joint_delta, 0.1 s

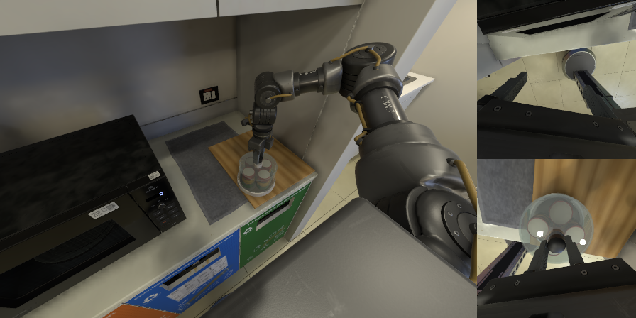R joints 106 49 -118 107 -72 6 -60, 494 -373 1083, 0 0 -100, 43 -90 0, 33. L joints 154 50 -123 135 -76 41 149, 351 330 1320, 0 0 -100, -34 -94 0, 110. Torso joints 890. Base. Head -32 46. Camera 119 -43 1587, 59 -37 -72, -53 -85 0

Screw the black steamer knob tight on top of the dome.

R506497499500496505782491 L505499501495496506495500 T496 B500500500
